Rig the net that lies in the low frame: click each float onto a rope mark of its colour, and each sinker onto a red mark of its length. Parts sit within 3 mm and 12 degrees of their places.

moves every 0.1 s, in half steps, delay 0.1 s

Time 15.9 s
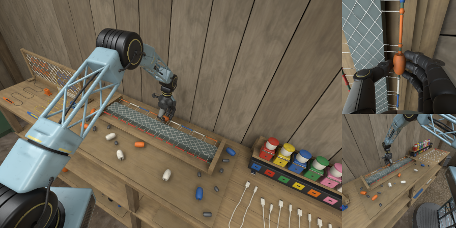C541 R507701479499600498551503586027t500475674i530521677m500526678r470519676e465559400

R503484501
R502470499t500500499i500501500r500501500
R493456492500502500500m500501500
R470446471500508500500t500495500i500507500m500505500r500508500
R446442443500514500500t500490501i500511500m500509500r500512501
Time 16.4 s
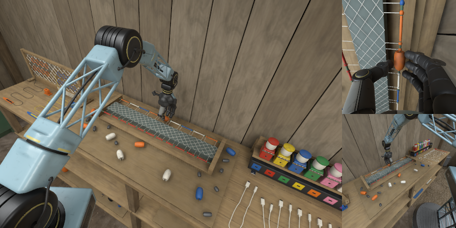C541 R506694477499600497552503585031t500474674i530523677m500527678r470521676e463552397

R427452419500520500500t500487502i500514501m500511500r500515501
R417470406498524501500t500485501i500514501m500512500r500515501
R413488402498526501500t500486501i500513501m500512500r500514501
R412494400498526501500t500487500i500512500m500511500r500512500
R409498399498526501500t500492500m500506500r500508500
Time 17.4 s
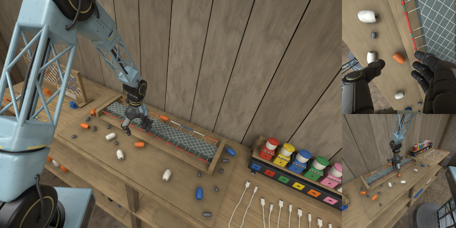C541 R464686429498600499583502555074t500450675i530548678m500547678r470548678e436517374

R422534410497524504500
R434550424498520501500
R458554452498512501500
R479546477
R496530493
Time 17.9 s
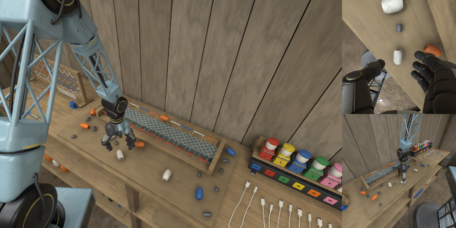C541 R447696410497600499591503541074t500450675i530548678m500547678r470548678e433518376

R499514498
R499504503
hold
hold
hold
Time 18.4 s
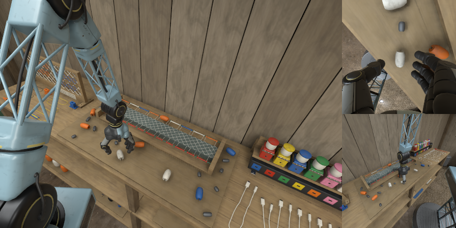C541 R447699410497600498591504541074t500450675i530548678m500547678r470548678e434519378

R502520499t500502500i500498500m500498500r500498500
R505540497t500505500i500495500m500495500r500495500
R505546497t500509500i500491500m500491500r500491500
R502536499t500511500i500489500m500489500r500489500
R499522498t500512500i500489500m500489500r500489500
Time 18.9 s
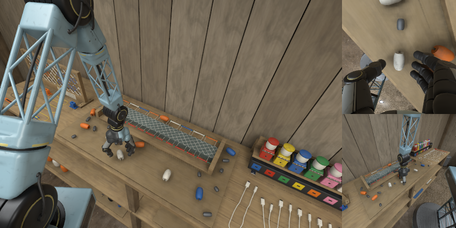C541 R448706409497600498591504541063t500456676i530542678m500542678r470542678e438526384

R500514500t500512500i500489500m500488500r500489500
Rt500512500i500488500m500488500r500488500
Rt500512500i500488500m500488500r500489500
R501498497t500504500i500498500m500499500r500498500
R499500498t500509498i500496499m500496499r500496499
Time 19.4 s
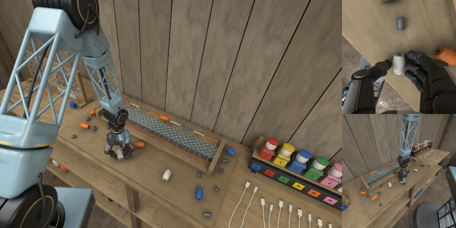C541 R448709409497600498591504541032t500471676i530527678m500526678r470526678e439527385

R500500500t500521492i500491497m500488496r500490497
Rt500533484i500483494m500479493r500483494
R500496500t500532484i500484494m500476491r500483494
R500490500t500533484i500483495m500473491r500482494
R500474500i500483494
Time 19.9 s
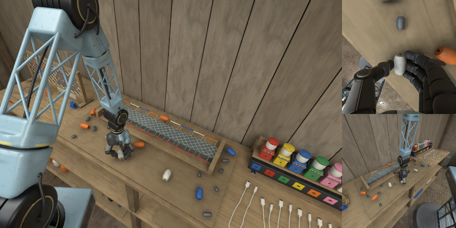C541 R448709409497600498591504541027t500477674i530522677m500527678r470522677e439527385

R506456503
R529438521502494499500
R555428543500488500500
R582438563500482500500
R597460575500476500500
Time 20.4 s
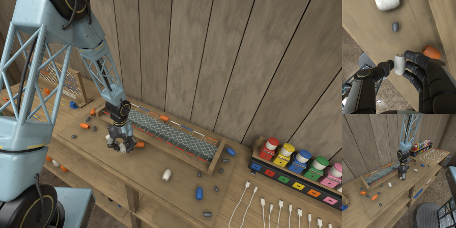C541 R453696414497600499589503545026t500477674i530521677m500526679r470522677e437519377

R607480581500474500500
R611492583500476500500
R608498582499476498500
R608498582499474498500
R608500582502474499500
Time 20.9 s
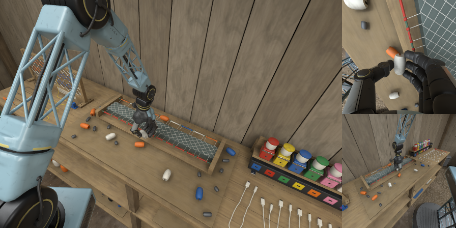C541 R483690436497600497576504565026t500477674i530521677m500526679r470522677e452528382

R610500581502476499500
R610500581502476499500
R607500583502476499500
R602502579502476499500
R594504569502478499500
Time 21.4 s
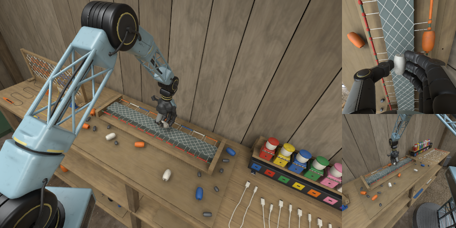C541 R508690456497600496561504579026t500477674i530521677m500526679r470522677e465541388

R571506555504484498500
R546506534504490498500t500531485m500473489r500482493
R518506517
R504506507502498499500
R498506501
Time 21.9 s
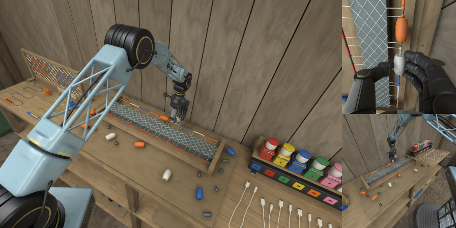C541 R525692468498600497550504586026t500477674i530521677m500526678r470521677e475554392

hold
hold
hold
hold
R498508501
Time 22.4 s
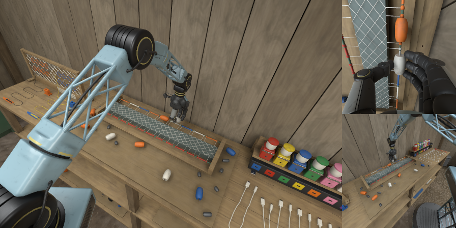C541 R525692469498600497550503587026t500477674i530521677m500526678r470521677e475554392

R496516500
R496528500
R498532501500498500500
R500534500
R499534498
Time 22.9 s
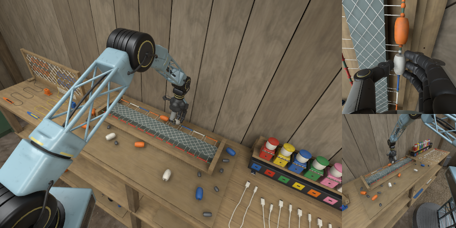C541 R524698469498600497549503587026t500477674i530521677m500526678r470521677e475557394

R500530500
R499530498
R499534498t500534483m500478493r500484495
R499532498
R497516499
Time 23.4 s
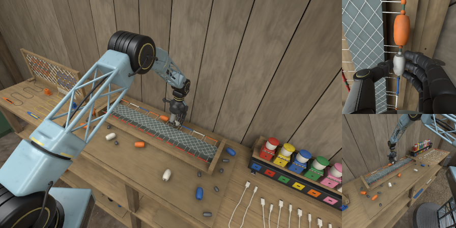C541 R524701469499600498549502587026t500476674i530520676m500525677r470520676e476559394

R497500499
R497496499
R499492498
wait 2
R498494501t500518493i500492497m500488496r500491497
Rt500499500i500499500m500499500r500499500
R499490503i500501500m500501500r500501500
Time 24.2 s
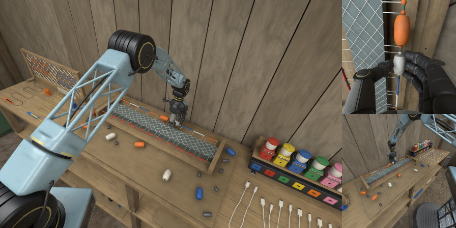C541 R524700469499600498549503587027t500475674i530521676m500526678r470521677e476559394

R501482502
R499468498498502501500t500500499i500501500m500501500r500501500
R499458489500506500500i500502500
R495452462500518500500t500494501i500508501m500505500r500508501
R492450431500532500500t500489501i500512501m500508500r500512501
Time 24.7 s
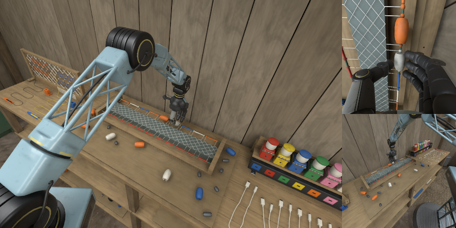C541 R524694467498600498552503585030t500474674i530523677m500527678r470522677e474552391

R488462406500542500500t500486502i500514501m500511500r500514501
R484478395498548501500t500485501i500514501m500511500r500514500
R484490390498552501500t500486501i500513501m500512500r500513500
R482496391498552501500t500488500i500512500m500510500r500512500
R482498391498550501500
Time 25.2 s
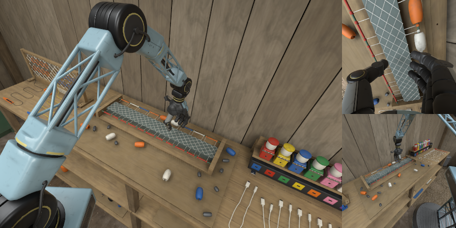C541 R521686442498600499582502557064t500456676i530542678m500543678r470542678e468534380

R481500394498550501500
R483500393498550501500t500498500
R484500390498550501500
R482500391499550503500
R484502390498552501500
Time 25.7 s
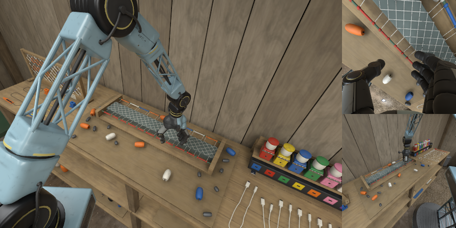C541 R516686414497600500599503515074t500450676i530548678m500547678r470548678e465522370

R485508392498552501500
R482514396500550500500
R483528402500544500500
R487540414498538501500
R492548443498526501500
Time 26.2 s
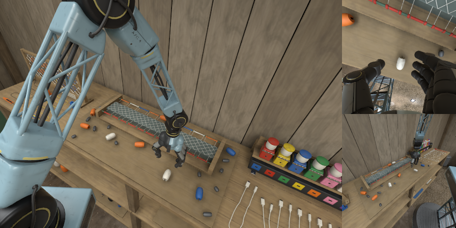C541 R512691387497600502596503471074t500450676i530548678m500547678r470548678e468518362

R496546472498514501500
R499530489
R498514501
R500504500
hold
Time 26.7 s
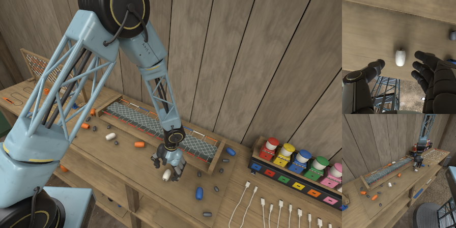C541 R511699381497600501592504462074t500450676i530548678m500547678r470548678e473522364

R502500499
hold
R500502500t500502500i500498500m500498500r500498500
R502520499t500505500i500495500m500495500r500495500
R504540498t500509500i500491500m500491500r500491500
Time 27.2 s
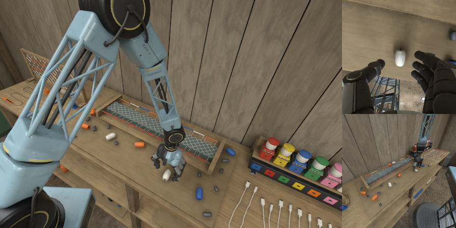C541 R511700381497600501592503462071t500451676i530547678m500546678r470546678e474523364

R504544498500502500500t500511500i500489500m500489500r500489500
R502536499t500512500i500489500m500488500r500489500
R500522500t500512500i500489500m500488500r500488500
R500514500t500512500i500488500m500488500r500488500
R500506500t500512500i500488500m500489500r500488500
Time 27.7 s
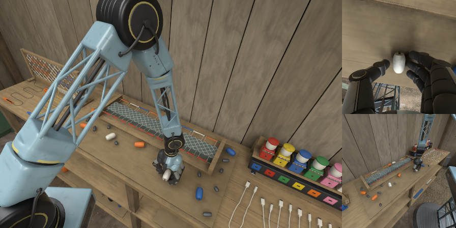C541 R512709381497600501592504461039t500467676i530530678m500529678r470530678e481529366

Rt500511500i500490500m500494500r500495500
Rt500502500i500495500m500498500r500495500
Rt500501499i500501500m500497499r500499500
Rt500514495i500495498m500489497r500493498
Rt500527488i500488495m500483494r500487495
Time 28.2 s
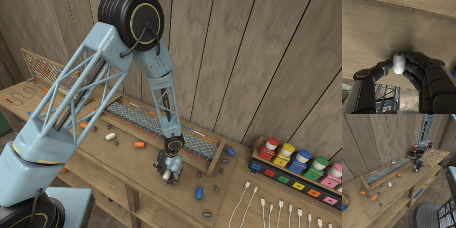C541 R512709381497600501592503461030t500472676i530523678m500526679r470523678e481529366

R500496500t500535483i500483494m500477492r500482493
R500490500t500533484i500484494m500477491r500484494
R500476500i500483494m500476491r500483494
R502460504500496500500
R513440520500486500500
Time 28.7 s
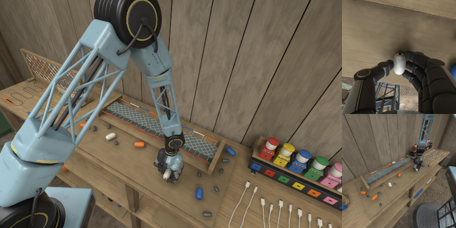C541 R512705381497600501592503461027t500476675i530521677m500526679r470520677e479527366

R526428540500476500500
R542438561500464500500
R553458573500456500500
R560478581500450500500
R559488584500448500500
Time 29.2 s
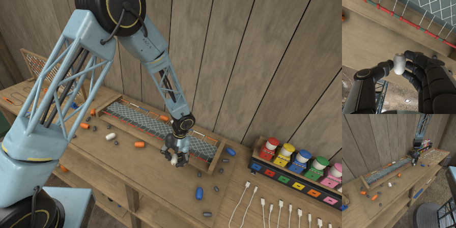C541 R523691397496600501600504495027t500476675i530521677m500526679r470520677e472523366

R559496584500448500500
R559498584500450500500
R559500584502450499500
R559500584502450499500
R559500584502448499500
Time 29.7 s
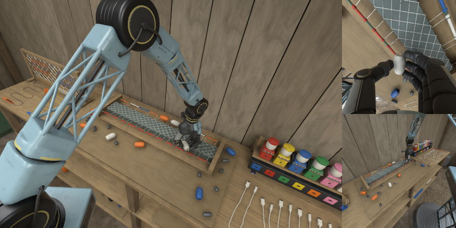C541 R539690419496600498591504540027t500476675i530521677m500526679r470520677e480534373

R561500583502448499500
R559500584502450499500
R558500582502450499500
R555502577502452499500
R550504571502458499500
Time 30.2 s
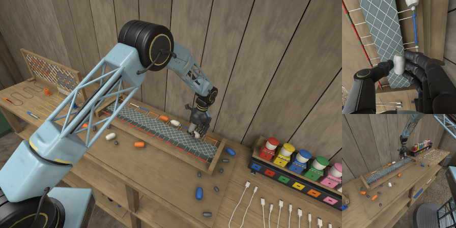C541 R554690440497600497564505577027t500476675i530521677m500526679r470520677e490550379

R537506552501470497500
R523506533501480497500
R512506514502490499500
R505506502
R500504500t500531486i500484494m500475491r500484494
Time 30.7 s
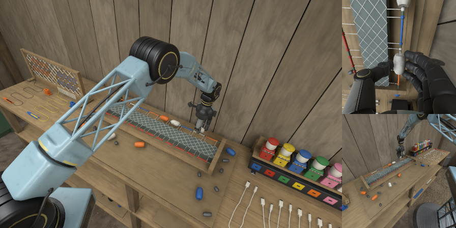C541 R560692448498600496550504587027t500476675i530521677m500526679r470520677e494559381

hold
R496498502502500499500
hold
hold
R500508500
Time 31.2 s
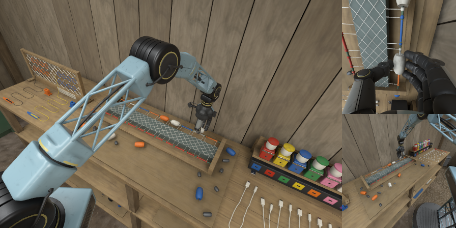C541 R560692448498600497550503587027t500476675i530521677m500525679r470520677e494558381

R500518500500502500500
R500530500
R500534500
R500536500
R500534500
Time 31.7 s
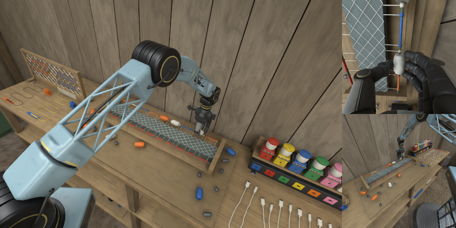C541 R560699448498600497551504586027t500476675i530521677m500525679r470520677e495563383

R500528500
R498530501
R498534501
R498530501t500534483m500478492r500484494
R497516499
